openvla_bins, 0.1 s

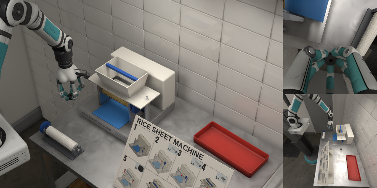R -302 4 2019, 6 82 57, -97 17 -15, 25, tips 0 -19 145, 20 -8 146, 13 18 147, -11 18 148, -18 -6 147. Base. Camera 1438, -3 -76 -65

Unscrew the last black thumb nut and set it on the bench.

123 147 137 130 136 139 17 128 128 128 128 128 128 128 128 128 128 128 128 128 128 128 128 128 128
